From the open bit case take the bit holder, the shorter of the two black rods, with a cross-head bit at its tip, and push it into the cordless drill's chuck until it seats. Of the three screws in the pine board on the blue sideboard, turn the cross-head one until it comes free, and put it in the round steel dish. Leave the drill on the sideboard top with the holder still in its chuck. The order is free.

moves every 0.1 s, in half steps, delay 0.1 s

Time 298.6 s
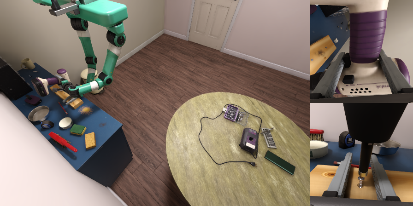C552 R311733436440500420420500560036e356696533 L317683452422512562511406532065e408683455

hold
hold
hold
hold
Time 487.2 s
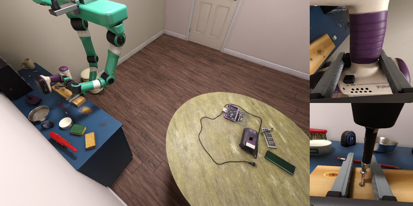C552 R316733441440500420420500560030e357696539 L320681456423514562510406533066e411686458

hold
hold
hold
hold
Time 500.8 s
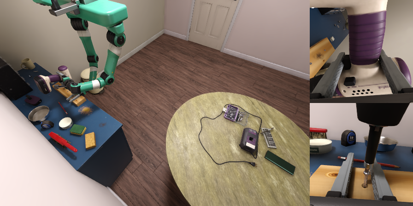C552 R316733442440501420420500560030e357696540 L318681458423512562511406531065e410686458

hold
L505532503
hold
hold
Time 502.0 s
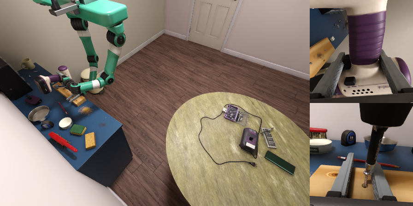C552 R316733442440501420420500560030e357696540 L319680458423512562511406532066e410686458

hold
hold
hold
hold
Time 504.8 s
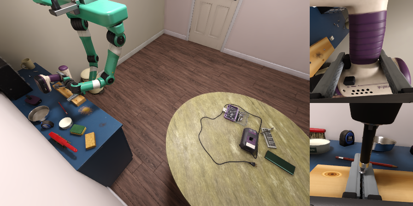C552 R315733443440500420420500560003e357696540 L319680458423512562511406532065e410686458

hold
hold
hold
hold
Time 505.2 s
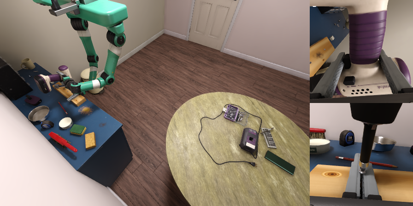C552 R315733443440500420420500560003e357696540 L319680458423512563511406532065e410686459

hold
hold
hold
hold
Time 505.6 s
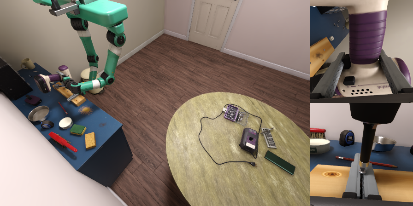C552 R315733443440500420420500560003e357696540 L319680459423512563511406531065e410686459

hold
hold
hold
hold
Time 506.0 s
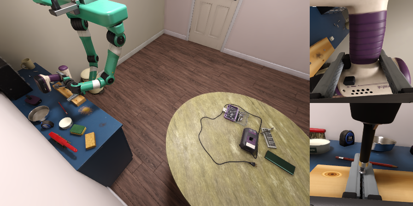C552 R315733443440500420420500560003e357696540 L319680458423512563512406532065e410686459

hold
hold
hold
hold
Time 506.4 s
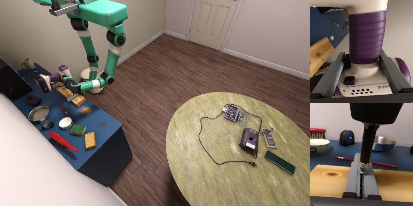C552 R315733443440500420420500560003e357696540 L319680458423512562511406532065e410686459

hold
hold
hold
hold
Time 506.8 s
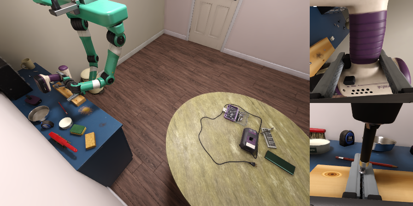C552 R315733443440500420420500560002e357696540 L319681458423512562511406532065e410686459

hold
hold
hold
hold
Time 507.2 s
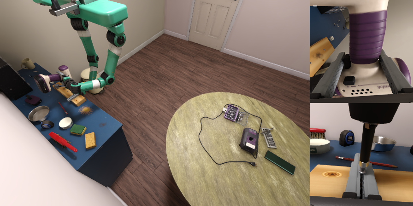C552 R315733443440500420420500560003e357696540 L319680458423512563511406532065e410686458

hold
hold
hold
hold
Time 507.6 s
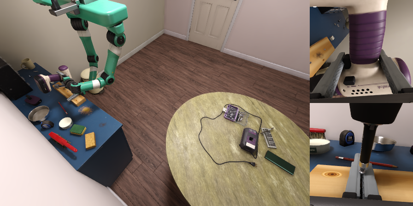C552 R315733443440500420420500560002e357696540 L319680458423512562511406532065e410686458

hold
hold
hold
hold
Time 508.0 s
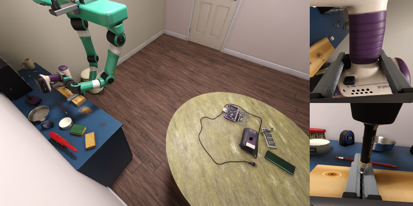C552 R315733443440500420420500560003e357696540 L319680458423512562511406532065e410686458

L504530502
L505532503
hold
hold
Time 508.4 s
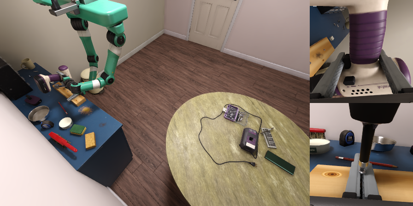C552 R315733443440500420420500560003e357696540 L319680458423512563511406531065e410686458

hold
hold
hold
hold
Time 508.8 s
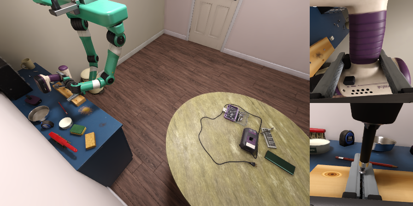C552 R315733443440500420420500560003e357696540 L319680458423512562511406532065e410686458

hold
hold
hold
hold
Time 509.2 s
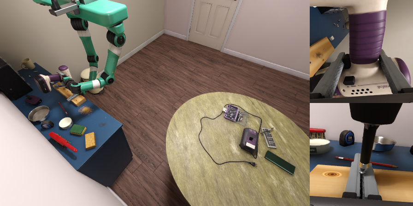C552 R315733443440500420420500560003e357696540 L319680458423512562511406532065e410686458

hold
hold
hold
hold
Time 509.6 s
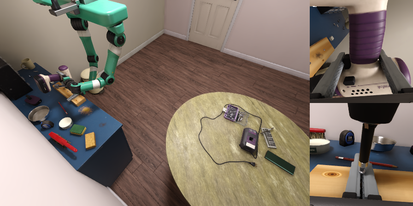C552 R315733443440500420420500560003e357696540 L319680458423511563511406531066e410686458

hold
hold
hold
hold
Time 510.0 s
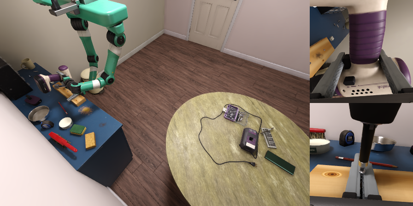C552 R315733443440500420420500560003e357696540 L319680458423512563511406532065e410686459

hold
hold
hold
hold
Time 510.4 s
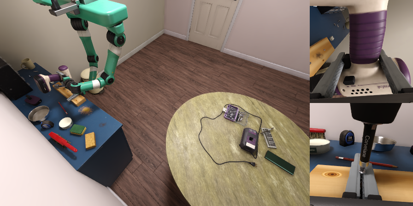C552 R315733443440500420420500560003e357696540 L319680458423512562511406532065e410686458

hold
hold
hold
hold
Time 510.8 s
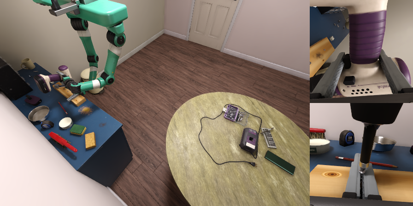C552 R315733443440500420420500560003e357696540 L319680458423512562511406532065e410686459

hold
hold
hold
hold
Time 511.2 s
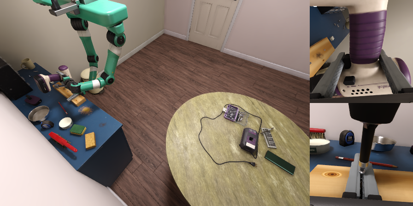C552 R315733443440500420420500560003e357696540 L319680458423512563511406532065e410686458

hold
hold
hold
hold
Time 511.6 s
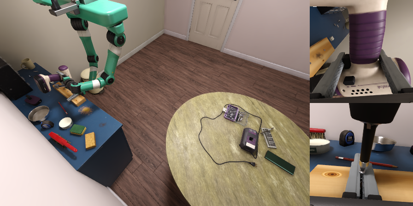C552 R315733443440500420420500560003e357696540 L319680458423512562511406532065e410686459

L505530503
hold
hold
hold
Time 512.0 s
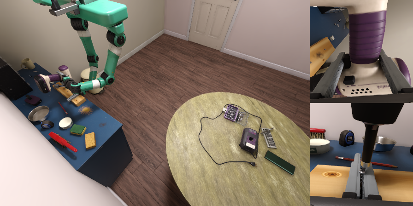C552 R315733443440500420420500560003e357696540 L319680458423512562511406532065e410686458

hold
hold
hold
hold
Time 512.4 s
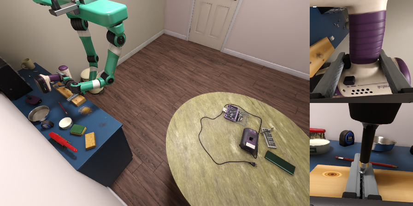C552 R315733443440500420420500560003e357696540 L319680458423511562512406532065e410686458

R500500497
hold
hold
hold
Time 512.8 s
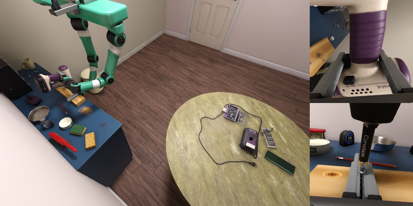C552 R315733443440500420420500560003e357696540 L319680458423512563511406532065e410686459

hold
hold
hold
hold
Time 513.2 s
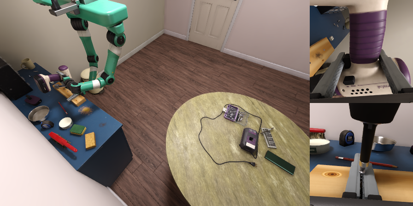C552 R315733443440500420420500560003e357696540 L319680458423512563511406531065e410686459

hold
hold
hold
hold
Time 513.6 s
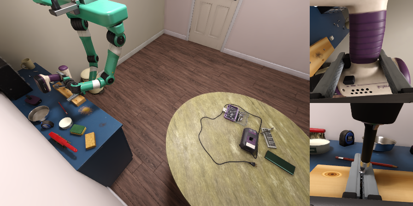C552 R315733443440500420420500560003e357696540 L319680458423512562511406532065e410686458

hold
hold
hold
hold
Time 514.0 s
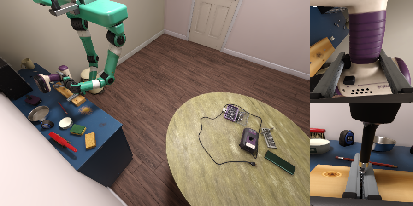C552 R315733443440500420420500560003e357696540 L319680458423512562511406532065e410686458

hold
hold
hold
hold
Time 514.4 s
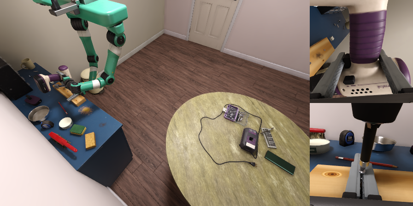C552 R315733443440500420420500560003e357696540 L319680458423512562511406532065e410686458

hold
hold
hold
hold
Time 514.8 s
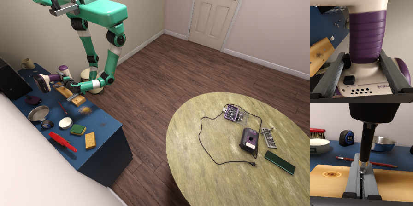C552 R315733443440500420420500560003e357696540 L319680458423512563511406532065e410686458

hold
hold
hold
hold
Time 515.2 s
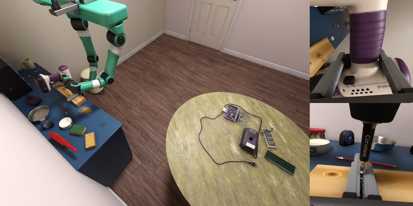C552 R315733443440500420420500560003e357696540 L319680458423512563511406532065e410686458

hold
hold
hold
hold
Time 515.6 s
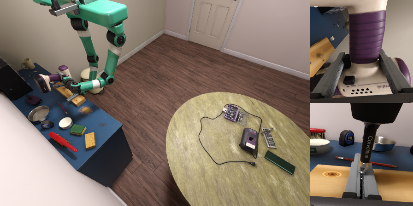C552 R315733443440500420420500560003e357696540 L319680458423512562511406532065e410686459

hold
hold
hold
hold
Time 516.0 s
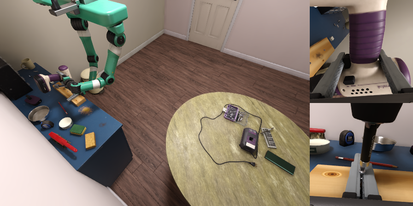C552 R315733443440500420420500560003e357696540 L319680458423512562511406532065e410686459

hold
hold
hold
R500500497500500500500
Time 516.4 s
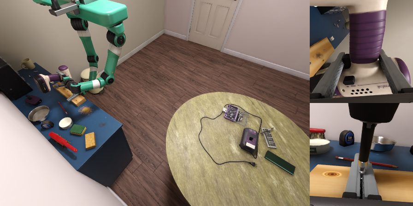C552 R315733443440500420420500560003e357696540 L319680458423512563511406532065e410686458

hold
hold
hold
hold
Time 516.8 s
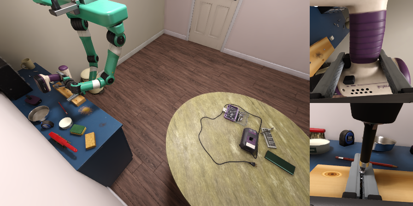C552 R315733443440501420420500560003e357696540 L319680458423512562511406532065e410686458

hold
hold
hold
hold
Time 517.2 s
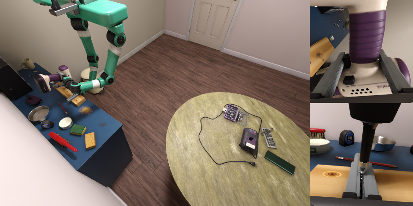C552 R315733443440500420420500560003e357696540 L319680458423512562511406531066e410686458

hold
hold
hold
hold
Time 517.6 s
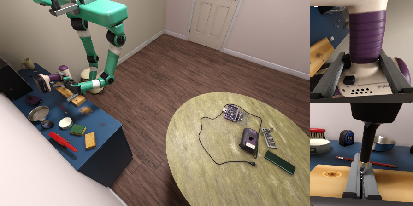C552 R315733443440501420420500560003e357696540 L319680458423512562511406531065e410686458

hold
hold
hold
hold
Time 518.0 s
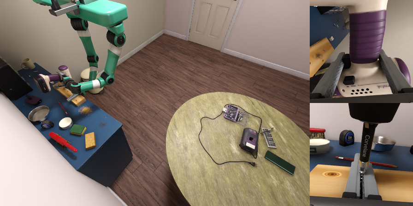C552 R315733443440501420420500560003e357696540 L319680458423512562511406532065e410686458

hold
hold
hold
hold
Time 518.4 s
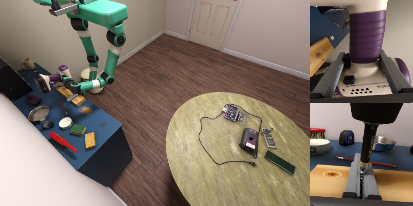C552 R315733443440501420420500560003e357696540 L319680458423512562511406531065e410686458

hold
hold
hold
hold
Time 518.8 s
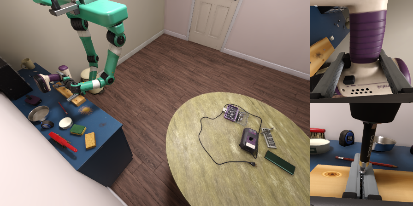C552 R315733443440501420420500560003e357696540 L319680458423512563511406532065e410686458

hold
hold
hold
hold
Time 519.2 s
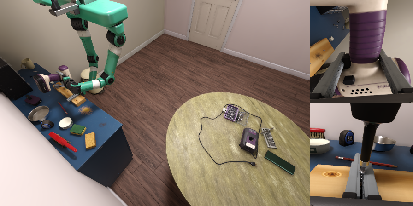C552 R315733443440501420420500560002e357696540 L319680458423512563511406531065e410686459

hold
hold
hold
hold
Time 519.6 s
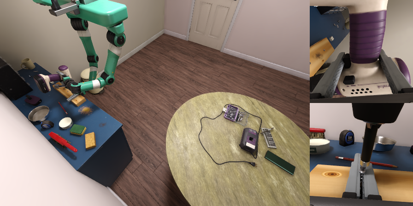C552 R315733443440501420420500560003e357696540 L319680458423512562511406532065e410686459

hold
hold
hold
hold
